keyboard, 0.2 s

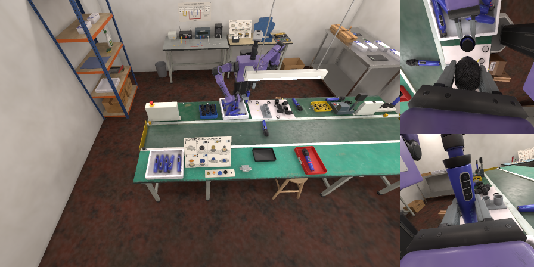R 509 1301 1599, 99 0 11, 11 0 -99, 36. L 546 1145 1596, 1 100 1, 22 -1 98, 51. Base. Camera 1481, -2 77 64, 100 2 0

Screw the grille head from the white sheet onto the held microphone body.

R> x35 L> a2 r1 q1 x10
